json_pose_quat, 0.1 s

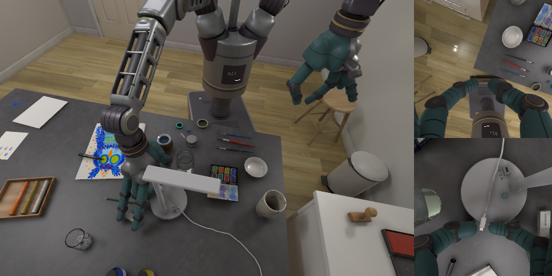R 881 -498 18, 13 16 -98, 78 -63 0, 22, tips 0 -27 208, 37 161 209, 0 23 210, -37 162 208. L 749 65 315, 0 0 -100, 0 -100 0, 20, tips 0 26 232, 37 -164 207, 0 -22 235, -37 -164 207. Camera 1228 -407 756, -60 15 -78, 17 98 6
{"right": {"position": [0.881, -0.498, 0.018], "rotation": [0.043, -0.897, -0.431, -0.094], "gripper": 0.022, "thumb": [0.000, -0.027, 0.208], "index": [0.037, 0.161, 0.209], "middle": [0.000, 0.023, 0.210], "ring": [-0.037, 0.162, 0.208]}, "left": {"position": [0.749, 0.065, 0.315], "rotation": [0.001, -1.000, 0.000, 0.001], "gripper": 0.020, "thumb": [0.000, 0.026, 0.232], "index": [0.037, -0.164, 0.207], "middle": [0.000, -0.022, 0.235], "ring": [-0.037, -0.164, 0.207]}}

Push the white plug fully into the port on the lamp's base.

{"right": {"position": [0.881, -0.498, 0.017], "rotation": [0.044, -0.897, -0.430, -0.094], "gripper": 0.013, "thumb": [0.000, -0.022, 0.208], "index": [0.037, 0.164, 0.206], "middle": [0.000, 0.018, 0.210], "ring": [-0.037, 0.165, 0.206]}, "left": {"rotation": [0.001, -1.000, 0.000, 0.000], "middle": [0.000, -0.023, 0.235]}}
